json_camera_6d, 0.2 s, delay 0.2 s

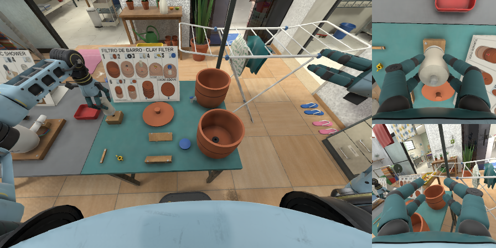R 367 -167 329, -48 -69 54, 86 -23 47, 36, tips 19 -26 131, 19 26 131, -19 26 131, -19 -26 131. L -407 -100 612, 0 55 84, -4 -83 55, 31, tips 19 23 130, 19 -24 131, -19 -25 131, -19 24 130. Base. Camera 589, 0 -55 -83
{"right": {"position": [0.367, -0.167, 0.329], "rotation": [0.197, -0.687, -0.699, 0.856, -0.228, 0.465], "gripper": 0.036, "thumb": [0.019, -0.026, 0.131], "index": [0.019, 0.026, 0.131], "middle": [-0.019, 0.026, 0.131], "ring": [-0.019, -0.026, 0.131]}, "left": {"position": [-0.407, -0.100, 0.612], "rotation": [-0.999, 0.036, -0.025, -0.043, -0.835, 0.549], "gripper": 0.031, "thumb": [0.019, 0.023, 0.130], "index": [0.019, -0.024, 0.131], "middle": [-0.019, -0.025, 0.131], "ring": [-0.019, 0.024, 0.130]}, "base": [0.000, 0.000, 0.000]}

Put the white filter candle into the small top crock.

{"right": {"position": [0.367, -0.166, 0.329], "rotation": [0.197, -0.687, -0.699, 0.856, -0.228, 0.465], "gripper": 0.036, "thumb": [0.019, -0.026, 0.131], "index": [0.019, 0.027, 0.132], "middle": [-0.019, 0.027, 0.132], "ring": [-0.019, -0.027, 0.132]}, "left": {"position": [-0.365, -0.144, 0.527], "rotation": [-0.998, 0.017, -0.065, -0.038, -0.940, 0.340], "gripper": 0.016, "thumb": [0.018, -0.002, 0.119], "index": [0.019, 0.015, 0.110], "middle": [-0.019, 0.014, 0.110], "ring": [-0.019, -0.014, 0.109]}, "base": [0.000, 0.000, 0.000]}
